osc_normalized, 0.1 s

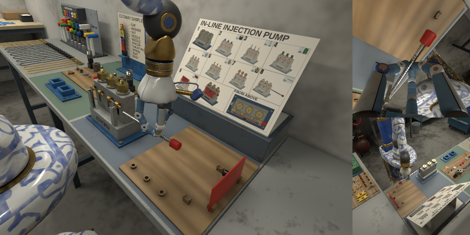R 374 -152 938, -8 -1 -100, -100 -5 8, 2, tips 0 -13 145, 6 5 143, -5 5 143. Base. Camera 110 -453 1237, 63 56 -54, 69 -72 7

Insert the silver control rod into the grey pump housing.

[-0.008, 0.032, 0.004, 0.001, -0.002, -0.025, 0.88, 0.000, 0.000, 0.000, 0.000, 0.000, 0.000, 0.000, 0.000, 0.000, 0.000, 0.000, 0.000]
